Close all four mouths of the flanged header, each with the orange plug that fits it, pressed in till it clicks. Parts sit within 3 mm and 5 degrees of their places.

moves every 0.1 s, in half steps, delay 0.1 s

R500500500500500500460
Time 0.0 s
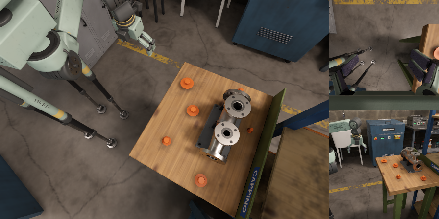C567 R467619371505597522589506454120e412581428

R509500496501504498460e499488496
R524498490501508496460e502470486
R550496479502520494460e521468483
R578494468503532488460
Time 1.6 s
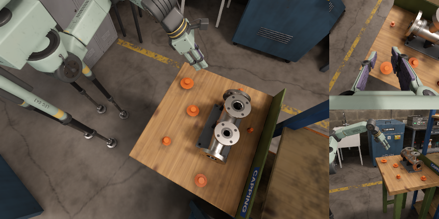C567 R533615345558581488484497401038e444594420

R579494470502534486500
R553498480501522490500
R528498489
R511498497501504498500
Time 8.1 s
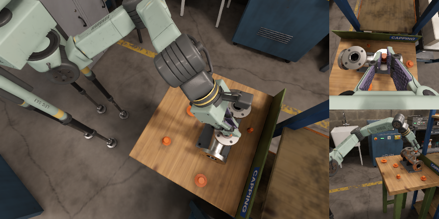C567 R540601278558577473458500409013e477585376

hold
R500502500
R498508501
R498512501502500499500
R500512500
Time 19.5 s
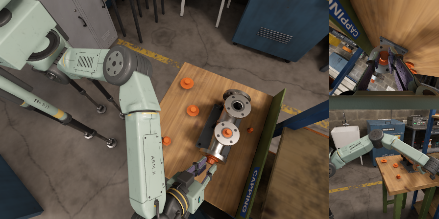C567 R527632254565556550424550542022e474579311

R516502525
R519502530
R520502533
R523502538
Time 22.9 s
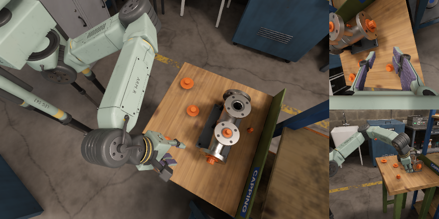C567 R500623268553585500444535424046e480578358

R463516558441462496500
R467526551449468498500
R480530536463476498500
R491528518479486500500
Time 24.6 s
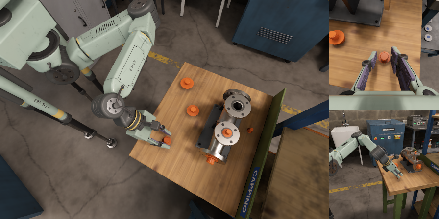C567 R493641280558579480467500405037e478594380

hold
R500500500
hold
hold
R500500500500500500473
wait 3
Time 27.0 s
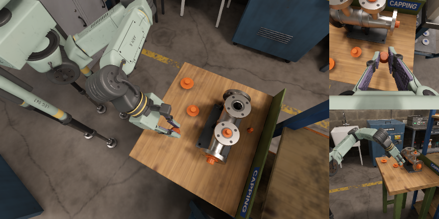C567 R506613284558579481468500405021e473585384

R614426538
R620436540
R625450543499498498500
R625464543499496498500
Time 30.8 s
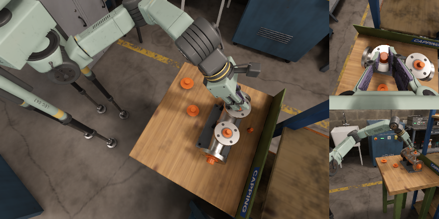C567 R551607300561577482472500404021e474591386

hold
R502494499500500500500
hold
hold
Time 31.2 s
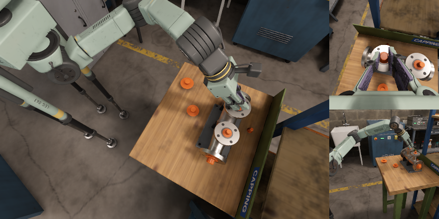C567 R551606300561577482472500404021e475590386

R500500500500500500500
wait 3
R500500500500500500510
R500500500500500500507
hold
hold
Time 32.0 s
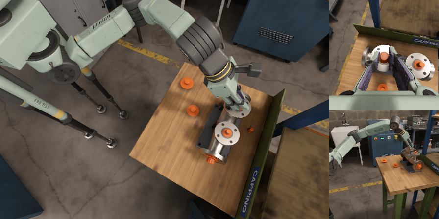C567 R551606300561577482472500404028e475590386

R500492500500500500520
R502476499
R491462502501500498500
R461462512499500498500
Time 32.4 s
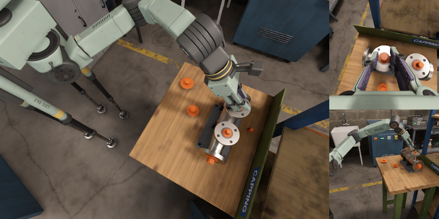C567 R552603300561577482472500404036e474588385

R433482523499500498500
R417526531499498498500
R412566531499498498500
R415590530499498498500
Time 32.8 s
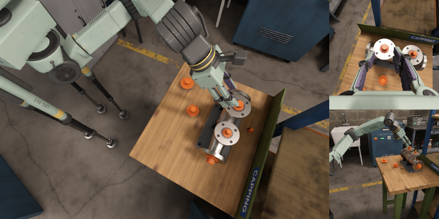C567 R537603304563576482472500404048e468590396

R424596526501500498500
R438600520501500498500
R459586513
R477566508
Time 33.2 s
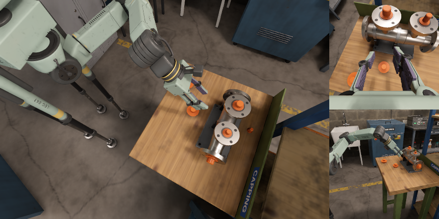C567 R523623309565574482473500404048e462600406

R489540503
hold
hold
hold
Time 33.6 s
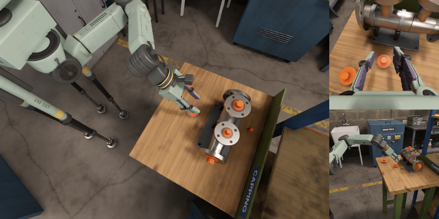C567 R521630310565574482473500404048e461602408

R499514502
R499530502
R499544502
R499546502499498502490
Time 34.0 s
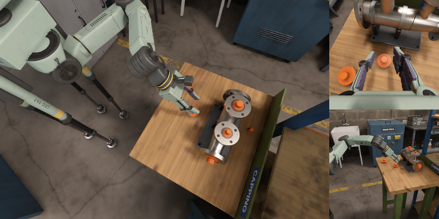C567 R521634310565574482473500404048e461605408

R500538500
R500524500500500500500
hold
hold
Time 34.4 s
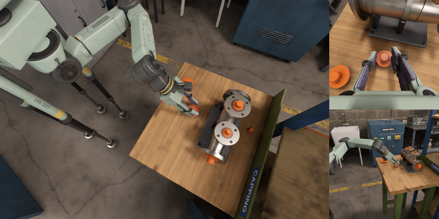C567 R521641310564575482473500404038e461608409

R500500500
hold
R500500500500500500474
hold
hold
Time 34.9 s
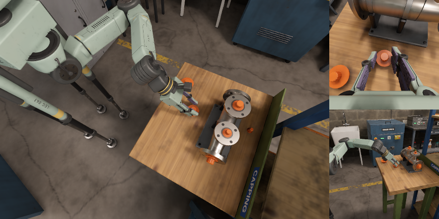C567 R521641310564574482473500404034e461608409

hold
hold
hold
hold
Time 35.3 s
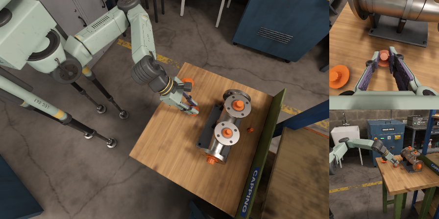C567 R521641310564574482473500404023e461608409

hold
hold
hold
R500484500
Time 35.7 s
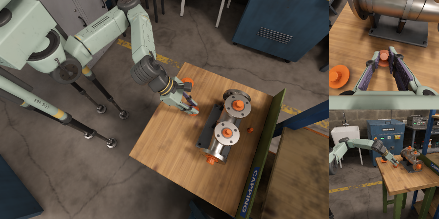C567 R521641310564574482473500404022e461608409

R501466504498498501500
R512446524488494513500
R528436547475490524500
R548446567461486537500
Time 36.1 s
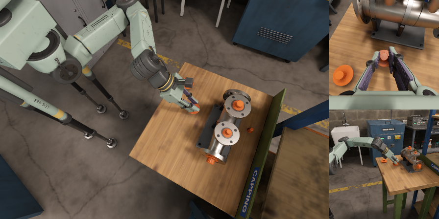C567 R522633314560577480476493403022e458607411

R562470576454484545500
R573488574451482551500
R575498565449480550500e511556489
R577504553449480548500
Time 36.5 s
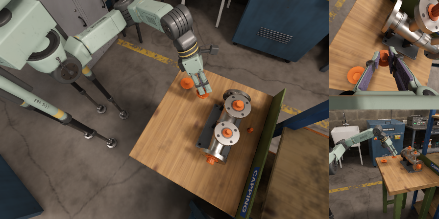C567 R536627329537583458496456410022e457617412

R581508545451480549500
R585510538451478549500
R585514530451478549500
R587516516454480545500
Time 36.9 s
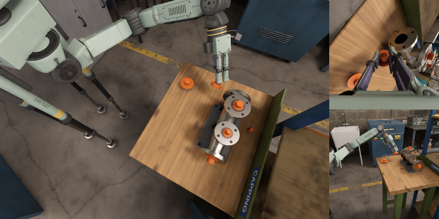C567 R552628338516572433529431433022e466622403

R585516501460482541500
R567514477465484536500
R539512451471486529500
R516508444480490519500
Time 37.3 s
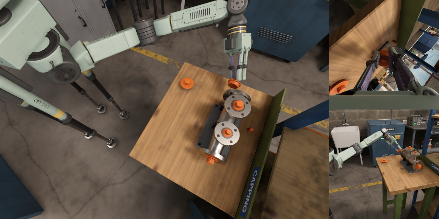C567 R567631336505552415556428459022e477621387

R497502458492494508500
R492500477497498503500
R494500492
hold
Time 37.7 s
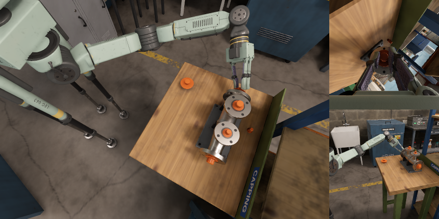C567 R567632328505547412562429466022e476625387

hold
hold
R499498498
R498498493501500498500
R494500490
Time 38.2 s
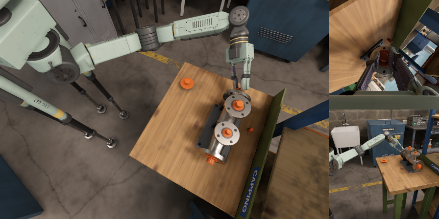C567 R567632328505547412562429466022e476625387

R494500490
R494500490
R494500490
R494500490
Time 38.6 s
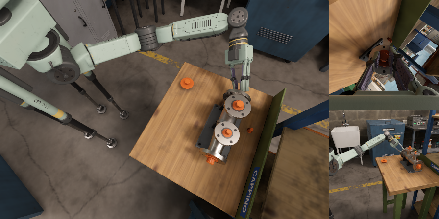C567 R566632325506547412562429466022e475626388

R494500490
R494500490
R494500490
R494500486
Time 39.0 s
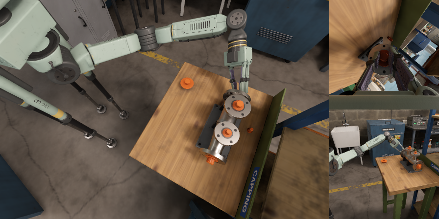C567 R565632324506547412562429466022e475627389

R490500483
R489500478
R488500476
R485500471
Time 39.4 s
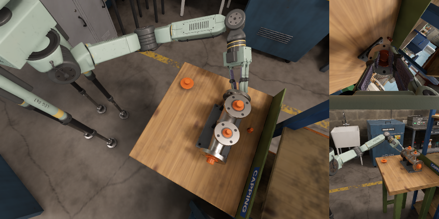C567 R565632324508547412562429467022e474628390

R484500468499504502500
R481500464
R478500461
R499498498500500500500 B500500500
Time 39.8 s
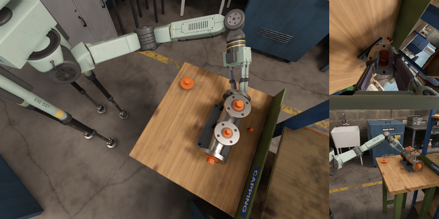C567 R565632324509548413562429467022e473628391

hold
hold
hold
hold
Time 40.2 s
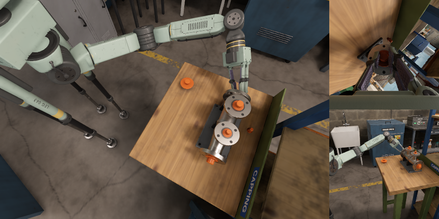C567 R565632324509548413562429467022e474628391

hold
R500498500
R501498502
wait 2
R501498504500500500510
R503498505500500500507
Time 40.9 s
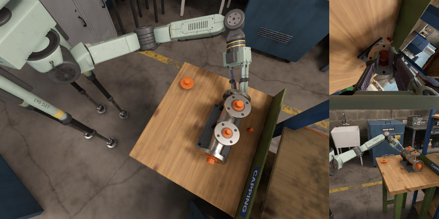C567 R565632324509548413562429467022e474628391

hold
hold
R503500505500500500521
R506500514
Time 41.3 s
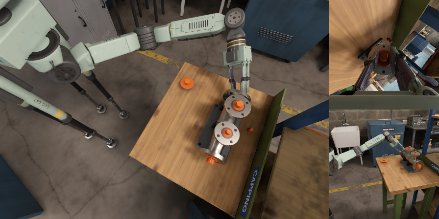C567 R565632325509548413562429467030e474627391

R514492531500500500540
R520480547
R516462552
R506448545
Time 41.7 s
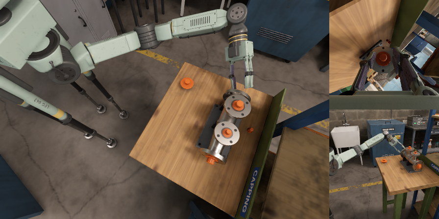C567 R568629332509548413563429467053e476621389

R500448531
R498462520
R499480510
hold
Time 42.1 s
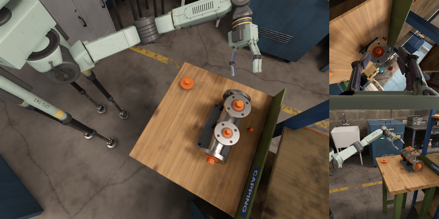C567 R569620338509548413562429467070e476615389

hold
hold
hold
hold
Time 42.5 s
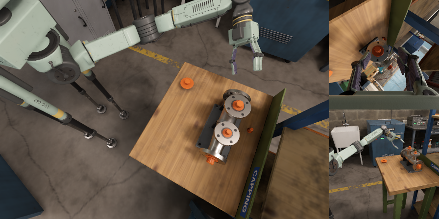C567 R569619338509548413563429467070e476615389

hold
hold
hold
hold
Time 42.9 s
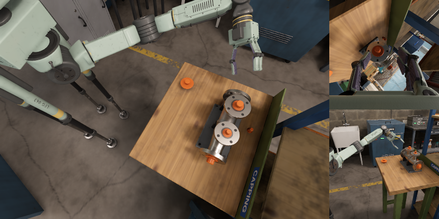C567 R569619338509548413563429467070e476615389

hold
